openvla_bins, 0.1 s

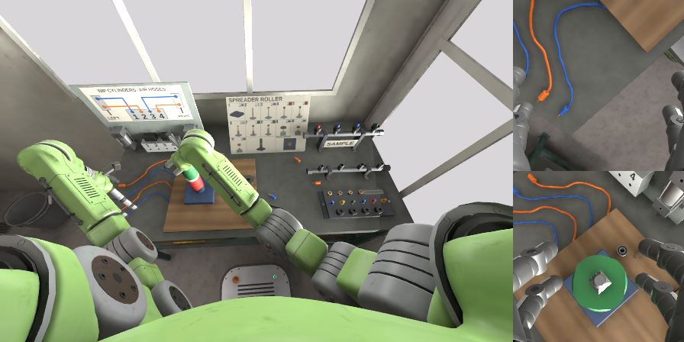R -283 -39 697, -51 9 86, 59 -69 42, 72, tips 19 -44 146, 18 44 147, -18 45 147, -18 -45 147. L -494 94 666, 4 49 87, 71 60 -37, 126, tips 18 74 147, 18 -74 147, -18 -74 147, -18 74 147. Base. Camera 837, 0 -53 -85

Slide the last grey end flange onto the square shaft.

131 130 126 128 128 128 164 128 124 128 128 131 128 128 132 128 128 125 128 128 128 128 128 128 128 255 128 128 128 128 128 128 128 128 128 128 128 128 128 128 128
